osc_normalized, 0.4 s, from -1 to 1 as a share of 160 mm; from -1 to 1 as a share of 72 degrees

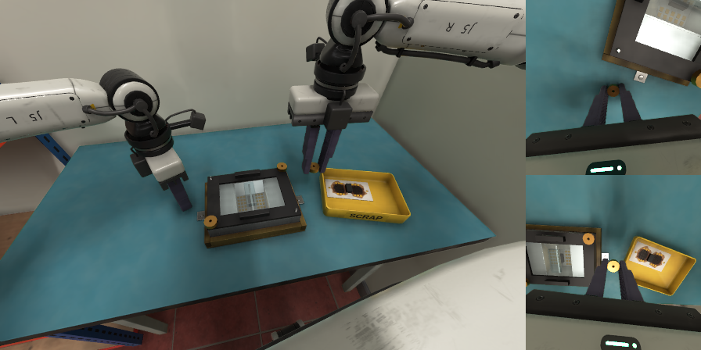R 392 -241 105, 1 0 -100, -27 -96 0, 23. L 477 50 14, 0 0 -100, -96 -26 0, 24. Base. Camera 144 -28 405, 64 -24 -73, -36 -93 0

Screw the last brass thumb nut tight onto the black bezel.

[-0.211, 0.286, -0.008, 0.000, 0.007, 0.571, 0.79, 0.000, 0.000, 0.000, 0.000, 0.000, 0.000, 0.78, 0.000, 0.000, 0.000]
